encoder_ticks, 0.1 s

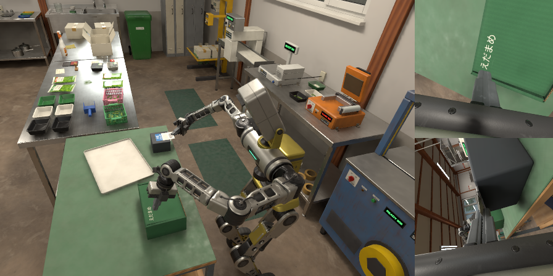R joints 74 96 -114 71 25 73 -34, 383 -522 928, 76 65 -6, -8 0 -100, 0. L joints 95 18 -80 70 -105 90 -39, 596 88 1007, 34 0 -94, -94 -1 -34, 0. Torso joints 360. Base. Camera 664 817 1880, -29 -76 -58, -94 33 5
2892,3141,749,2857,2337,2882,1657,0,3130,2258,1132,2849,852,3069,1609,0,360,0,0,2048

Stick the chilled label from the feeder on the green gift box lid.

2903,3179,803,2896,2283,2853,1713,0,3130,2258,1133,2850,852,3069,1610,0,360,0,0,2048
